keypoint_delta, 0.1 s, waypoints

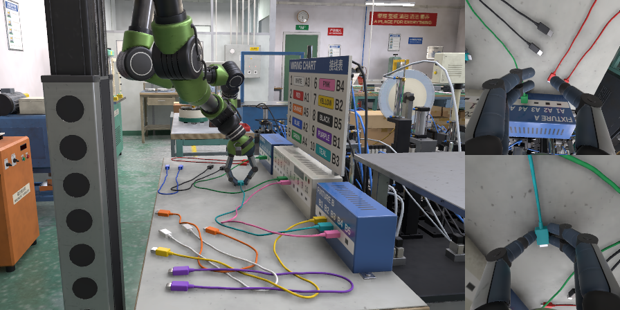R 28 366 1261, 0 100 0, -100 0 3, 16, tips 0 -17 145, 12 16 147, -12 16 147. L -9 250 1492, 1 100 0, -11 0 99, 24, tips 0 21 145, 12 -20 146, -12 -20 147. Base. Camera 383, 0 22 98, 100 0 0

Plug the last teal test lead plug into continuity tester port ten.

R500485500484500501516500499t500529484i500477489m500478490 L500500500499499505501499496t500500500i500500500m500500500 B500500500
